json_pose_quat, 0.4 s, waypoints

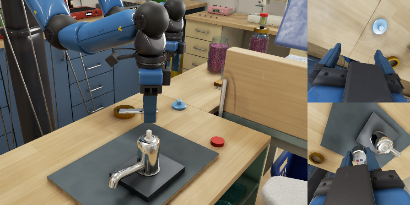R 612 -363 143, 0 1 -100, 43 -90 -1, 39. L 531 22 102, 0 0 -100, 0 -100 0, 94. Base. Camera 865 -967 499, -33 83 -45, 92 38 3
{"right": {"position": [0.612, -0.363, 0.143], "rotation": [0.004, -0.975, -0.223, -0.001], "gripper": 0.039}, "left": {"position": [0.531, 0.022, 0.102], "rotation": [0.000, -1.000, 0.000, 0.000], "gripper": 0.094}, "base": [0.000, 0.000, 0.000]}

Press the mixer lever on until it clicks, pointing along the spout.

{"right": {"position": [0.637, -0.422, 0.172], "rotation": [0.000, -0.833, -0.554, -0.001], "gripper": 0.029}}
